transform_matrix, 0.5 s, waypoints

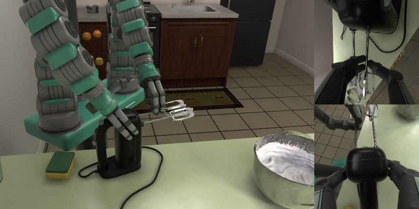R 477 -328 149, 29 46 -84, 85 -53 0, 72, tips 0 -45 145, 12 44 147, -12 45 146. L 516 -215 162, 54 -34 -76, -65 41 -64, 1, tips 0 9 144, 12 -9 146, -12 -9 146. Camera 925 -913 612, -45 76 -47, 85 52 3
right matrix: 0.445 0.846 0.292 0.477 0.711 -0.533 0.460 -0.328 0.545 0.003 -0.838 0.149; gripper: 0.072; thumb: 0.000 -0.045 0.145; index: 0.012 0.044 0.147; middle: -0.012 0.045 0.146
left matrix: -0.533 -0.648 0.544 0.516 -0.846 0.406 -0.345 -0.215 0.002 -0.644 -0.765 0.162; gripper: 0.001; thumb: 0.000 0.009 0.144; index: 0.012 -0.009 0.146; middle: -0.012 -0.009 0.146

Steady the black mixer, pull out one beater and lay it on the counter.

right matrix: 0.451 0.842 0.296 0.477 0.708 -0.539 0.456 -0.328 0.544 0.004 -0.839 0.149; gripper: 0.056; thumb: 0.000 -0.015 0.140; index: 0.012 0.021 0.144; middle: -0.012 0.021 0.143
left matrix: -0.540 -0.644 0.541 0.528 -0.842 0.412 -0.349 -0.195 0.002 -0.644 -0.765 0.162; gripper: 0.000; thumb: 0.000 -0.005 0.137; index: 0.012 0.003 0.141; middle: -0.012 0.002 0.141
